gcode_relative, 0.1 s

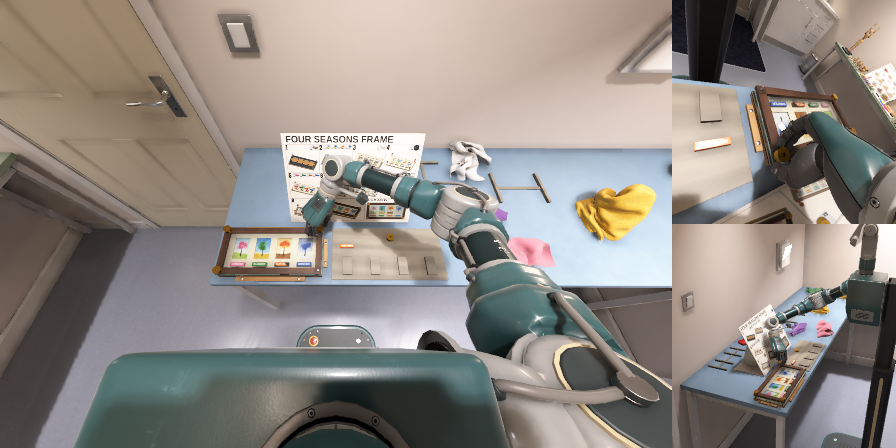R 453 48 833, 1 -1 -100, -73 68 -2, 25, tips 15 27 124, 24 66 125, 6 69 125, -10 42 57, -22 42 51. Base. Head 0 62. Camera 119 -2 1496, 47 0 -88, 0 -100 0

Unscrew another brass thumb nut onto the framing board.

G91 G1 X-0.2 Y0.4 Z0.2 A0.3 B-0.1 C-11.2 S26.5
M100 (ring) 0.1 -0.2 1.4
